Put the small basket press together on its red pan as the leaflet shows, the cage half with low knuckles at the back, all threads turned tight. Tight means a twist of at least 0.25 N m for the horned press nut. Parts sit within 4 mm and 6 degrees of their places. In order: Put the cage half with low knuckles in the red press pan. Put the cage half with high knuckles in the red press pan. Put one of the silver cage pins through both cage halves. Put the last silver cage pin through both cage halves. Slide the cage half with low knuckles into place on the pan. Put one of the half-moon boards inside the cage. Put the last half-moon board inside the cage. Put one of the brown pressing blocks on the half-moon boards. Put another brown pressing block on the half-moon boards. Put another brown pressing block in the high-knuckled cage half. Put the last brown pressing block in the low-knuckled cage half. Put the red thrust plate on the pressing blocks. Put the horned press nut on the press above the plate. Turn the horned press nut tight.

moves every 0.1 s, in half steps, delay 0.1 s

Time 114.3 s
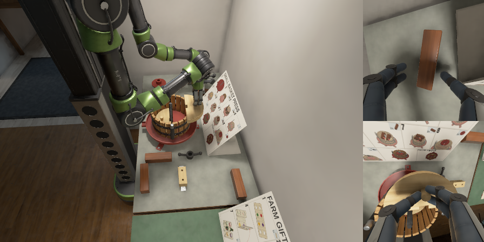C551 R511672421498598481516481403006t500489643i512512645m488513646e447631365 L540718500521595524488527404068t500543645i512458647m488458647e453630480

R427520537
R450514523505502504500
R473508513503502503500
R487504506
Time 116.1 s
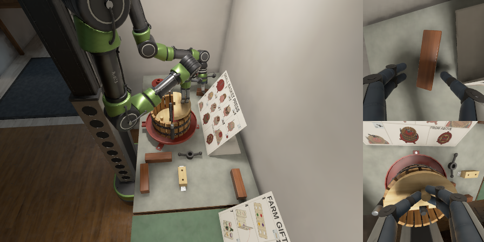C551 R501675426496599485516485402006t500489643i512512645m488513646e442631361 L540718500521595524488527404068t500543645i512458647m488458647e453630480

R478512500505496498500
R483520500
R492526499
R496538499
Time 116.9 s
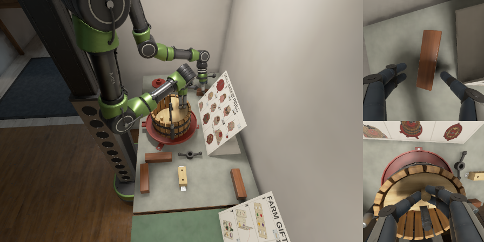C551 R499689426497599486517487402006t500489643i512512645m488513646e440630358 L540718500521595524488527404068t500543645i512458647m488458647e453630480

R498574499
R496570499501500498500
R496566499
R496552499
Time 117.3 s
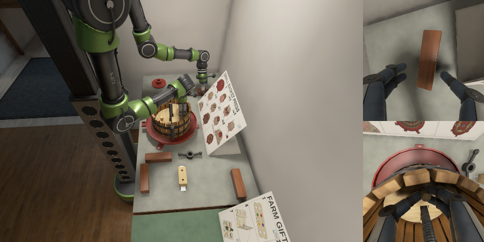C551 R498702426497599486517487402006t500489643i512512645m488513646e440630359 L540718500521595524488527404068t500543645i512458647m488458647e453630480

R498538499
R498524499t500526485i500476487m500474486
R498516499
R498508499
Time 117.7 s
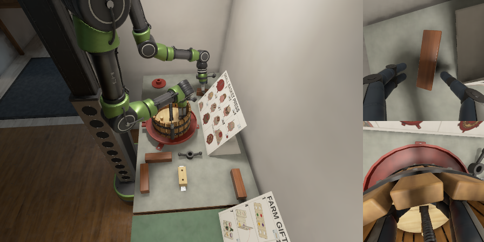C551 R498708426498599486517487402006t500489644i512512645m488513646e441630359 L540718500521595524488527404068t500543645i512458647m488458647e453630480

hold
hold
Rt500520489i500481491m500480490 L497508501t500496500i500504500m500504500
Rt500507497i500493497m500493497 L496520500501500498500t500495500i500505500m500505500
Rt500499500i500501500m500501500 L494536500t500495500
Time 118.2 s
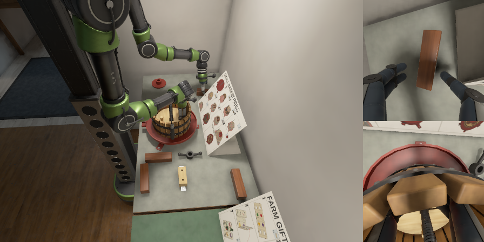C551 R498708426498599486517487402006t500489644i512512645m488513646e441630359 L540718500521595524488527404065t500542645i512459647m488459647e453630480

R498500499t500498500i500502500m500502500 L494546500t500495500i500505500m500505500
R498490499t500497500i500503500m500503500 L496544500t500495500i500505500m500505500
R498476499t500496500i500504500m500503500 L498534499t500495500i500505500m500505500
R498446499t500493501i500506500m500505500 L498518499t500495500i500505500m500505500
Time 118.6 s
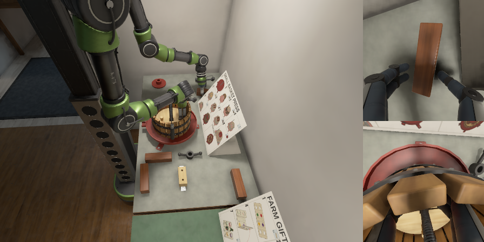C551 R498707426498599486517487402014t500485644i512516646m488517646e441630359 L539727500521595524488527404052t500535646i512466647m488466647e456630481

R498418499m500505500 Lt500495500i500505500m500505500
R500392496t500495501i500504501 Lt500495500i500505500m500505500
R504384489503502497500m500502500 Lt500495500i500505500m500505500
R527404459513512490500 Lt500499500i500505500m500505500
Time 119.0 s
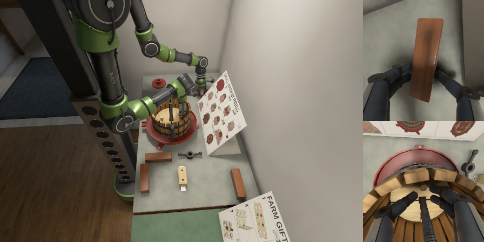C551 R499690425498599487517488402025t500479645i512521646m488521646e439630357 L539728500521595524488527404042t500530646i512471647m488471647e456629481

R553436427525524482500 Lt500499500i500501500m500501500
R572466402533532477500 Lt500486496i500510497m500510497
R580480392536534474500 Lt500473490i500520494m500519494
R583488391536534474500 Lt500465483i500527490m500527490
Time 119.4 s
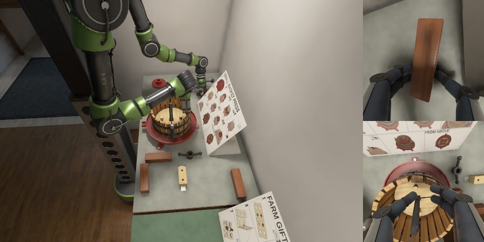C551 R508682414507600502503502400025t500479645i512521647m488521646e426628356 L539728500521595524488527404039t500529645i512472647m488472646e456629481

R583492391534534475500 Lt500466485
R581494390527532476500 L500486500t500467485i500527490m500527490
R579494389519532475500 L500468500i500528490
R575494388499530476500 L498436499
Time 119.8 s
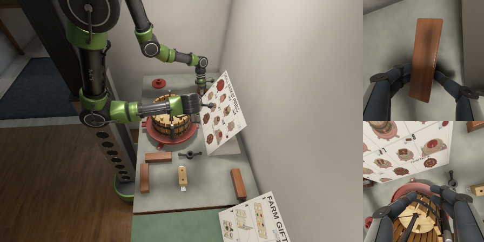C551 R525680393526595519483524404025t500479645i512521647m488521646e421627366 L539726500521595524488527404037t500527644i512473646m488473646e456630481

R567496387481528477500 L496406499
R550494380468524483500 L496382499
R529494374464522488500 L496368499
R512492369469522492500 L497364497
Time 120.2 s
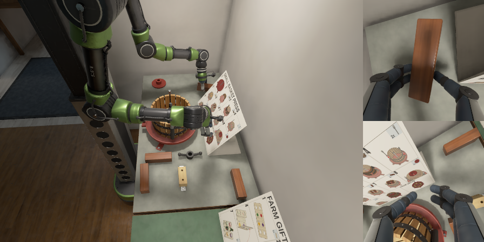C551 R534679375537593504472515405025t500479645i512521647m488521646e424627371 L539710500521595524488527404037t500527644i512473646m488473646e449631479

R500494366476520495500 L495362496
R492492365484518498500 L491364490
R488494364487518499500 L483366483500498500500
R484494362491518501500 L468376466500496500500
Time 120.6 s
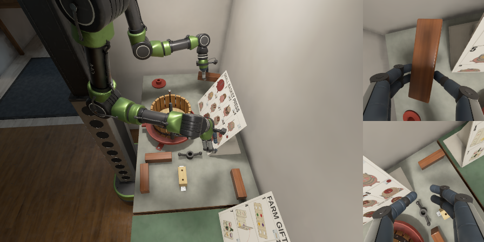C551 R534677348539591487461504408025t500479645i512521647m488521646e427628376 L538684499522595524489527404037t500527644i512473646m488473646e445631478

R482494363494518500500 L454392449500494500500
R480494371496516500500 L432430428500492500500
R482494385496514500500 L417464411500490500500
R484494410496512500500 L408488401500490500500
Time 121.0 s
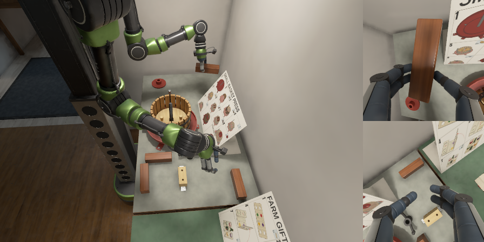C551 R531677328538591482453502412025t500479645i512521647m488521646e436629377 L529670490521594525492527404037t500527644i512473646m488473646e434631475

R489496437 L407496398500490500500
R494498467497504501500 L407498398500490500500
L406500400497490501500
L406500400497490501500
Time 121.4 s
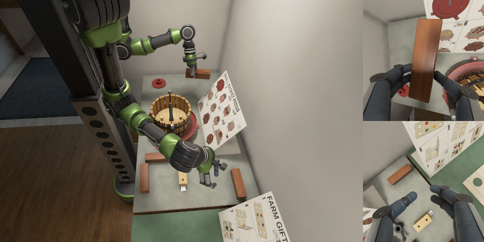C551 R530676318536591479449500414025t500479645i512521647m488521646e439630375 L513669472519594528498528404037t500527644i512473646m488473646e417628478

L406500400498490499500
L406500400498490499500
R498498499 L407500398498490499500
L407502398498490499500
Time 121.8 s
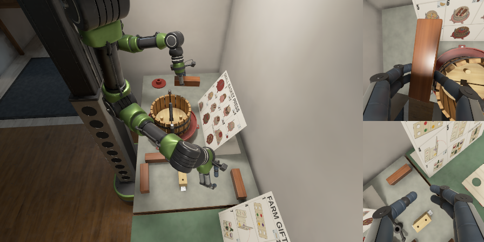C551 R529676318536591478449500414025t500479645i512521647m488521646e439630375 L495669452517594529505528404037t500527644i512473646m488473646e409624493

L411506400498490499500
L421526412497490501500
L435546426497492501500
L457552452
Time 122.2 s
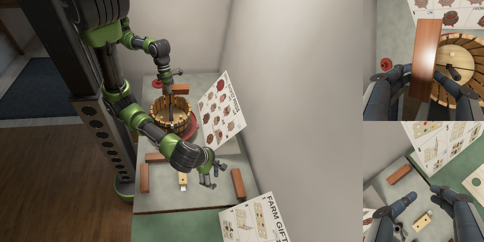C551 R530676318536591478449500414025t500479645i512521647m488521646e439630375 L480673437515594530511528405037t500527644i512473646m488473646e418624505

L477544476
L490528492
Lt500468486
L498504499
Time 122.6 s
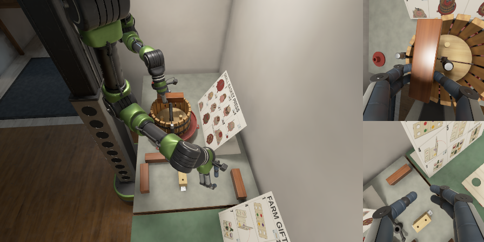C551 R530676318536591478449500414025t500479645i512521647m488521646e439630375 L478679433514594529512528405037t500527644i512473646m488473646e421624507

hold
hold
hold
L498502495
L500508489501500498500
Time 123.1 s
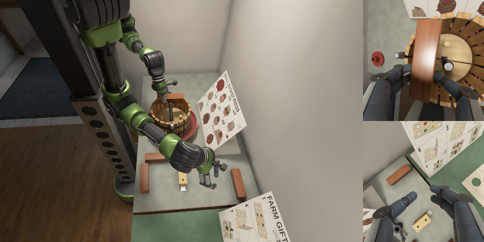C551 R530676318536591478449500414025t500479645i512521647m488521646e439630375 L478679433514595529511528405037t500527644i512473646m488473646e421624506

L500520489
L499534491
L498548495
L498560499
